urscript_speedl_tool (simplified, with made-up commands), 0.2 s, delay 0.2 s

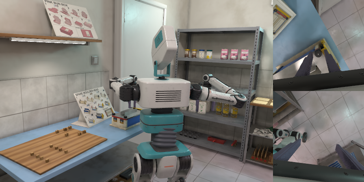R 565 463 1708, 0 100 0, 97 0 23, 128. L -25 519 1944, 0 100 0, 86 0 51, 42. Base. Camera 635, 1 19 98, 100 -3 0

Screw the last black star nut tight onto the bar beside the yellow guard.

right: speedl(in_tool([0.000, 0.000, 0.000, 0.00, 0.00, 0.00]), a=5)
right: rq_move(0)
left: speedl(in_tool([0.000, -0.008, -0.035, 0.00, 0.00, 0.00]), a=5)
left: rq_move(152)
set_base([0.000, 0.000, 0.00])
